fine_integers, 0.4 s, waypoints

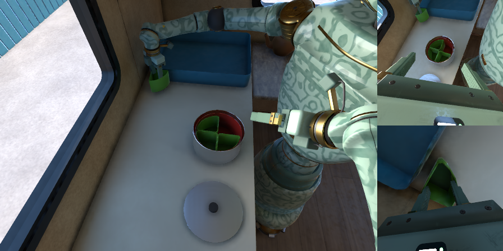R 513 -551 99, 1 0 -100, -33 95 0, 49. L 339 54 355, 7 -74 -67, -89 26 -38, 110. Base. Camera 635 270 756, -19 -57 -80, -93 36 -3
51298,-55066,9867,-5167,30883,-20,4900,33916,5351,35547,13791,-21772,10151,11000,0,0,0

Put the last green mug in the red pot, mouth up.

51297,-55063,11398,-5160,30877,-13,5300,33937,5357,35534,13791,-21774,10155,11000,3,0,1
